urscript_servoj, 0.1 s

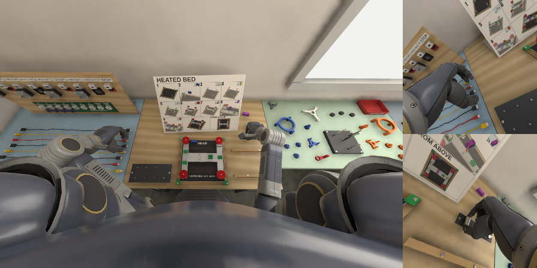R joints 11 -8 3 105 9 -61 -15, 425 -256 20, 1 -1 -100, 100 -2 1, 9, tips 15 29 124, 16 63 126, 6 44 69, -10 40 61, -21 40 55. L joints 31 -3 17 129 28 -98 -37, 324 341 151, 0 0 -100, -100 1 0, 44, tips 15 -17 124, 24 -76 126, 6 -76 125, -10 -40 66, -22 -39 60. Torso joints 664. Base. Head 0 63. Camera 95 0 685, 45 0 -89, 0 -100 0
servoj([0.1907, -0.1327, 0.0495, 1.8281, 0.1557, -1.0563, -0.2534]) # right
rq_move(230) # right
set_thumb([0.015, 0.029, 0.124]) # right
set_index([0.016, 0.063, 0.126]) # right
set_middle([0.006, 0.044, 0.069]) # right
set_ring([-0.010, 0.040, 0.061]) # right
set_little([-0.021, 0.040, 0.055]) # right
servoj([0.5380, -0.0584, 0.3020, 2.2540, 0.4898, -1.7096, -0.6520]) # left
rq_move(139) # left
set_thumb([0.015, -0.017, 0.124]) # left
set_index([0.024, -0.076, 0.126]) # left
set_middle([0.006, -0.076, 0.125]) # left
set_ring([-0.010, -0.040, 0.066]) # left
set_little([-0.022, -0.039, 0.060]) # left
set_torso([0.664])
set_base([0.000, 0.000, 0.0000])
set_head([-0.0009, 1.0980])

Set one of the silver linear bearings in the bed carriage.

rq_move(255) # right
set_thumb([0.016, 0.041, 0.121]) # right
set_index([0.017, 0.051, 0.122]) # right
set_middle([0.006, 0.044, 0.066]) # right
set_ring([-0.010, 0.040, 0.058]) # right
set_little([-0.021, 0.040, 0.053]) # right
rq_move(140) # left
set_thumb([0.015, -0.018, 0.124]) # left
set_index([0.024, -0.076, 0.125]) # left
set_little([-0.021, -0.039, 0.060]) # left
set_base([0.000, 0.000, 0.0002])
set_head([0.0000, 1.0965])
